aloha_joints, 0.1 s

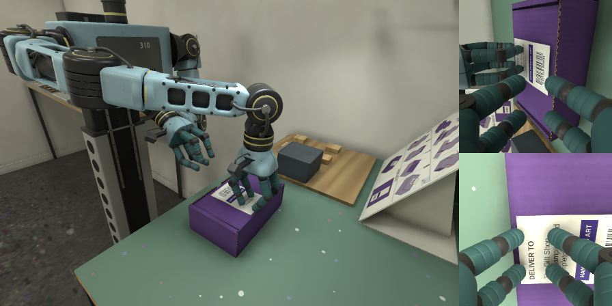R joints 85 1 -93 42 87 -84 -140, 589 -30 86, 1 -1 -100, -100 -4 -1, 19, tips 19 -17 130, 19 18 131, -19 17 130, -19 -17 130. L joints 12 -2 -62 118 -41 -94 51, 431 -34 132, 84 3 -53, -53 -2 -85, 15, tips 18 16 131, 19 -16 131, -19 -16 131, -19 16 131. Torso joints 697. Base. Camera 804 -395 416, -55 70 -45, 78 63 3
[0.207, -0.026, -1.079, 2.060, -0.719, -1.637, 0.895, 0.14, 0.018, 0.016, 0.131, 0.019, -0.016, 0.131, -0.019, -0.016, 0.131, -0.019, 0.016, 0.131, 1.476, 0.009, -1.615, 0.742, 1.527, -1.466, -2.445, 0.17, 0.019, -0.017, 0.130, 0.019, 0.018, 0.131, -0.019, 0.017, 0.130, -0.019, -0.017, 0.130, 0.697, 0.000, 0.000, 0.000]

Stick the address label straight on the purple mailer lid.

[0.206, -0.027, -1.143, 2.115, -0.809, -1.676, 0.897, 0.14, 0.018, 0.015, 0.131, 0.019, -0.016, 0.131, -0.019, -0.016, 0.132, -0.019, 0.016, 0.132, 1.481, 0.014, -1.612, 0.752, 1.528, -1.474, -2.440, 0.28, 0.019, -0.024, 0.132, 0.019, 0.024, 0.132, -0.019, 0.024, 0.132, -0.019, -0.024, 0.132, 0.697, 0.000, 0.000, 0.000]
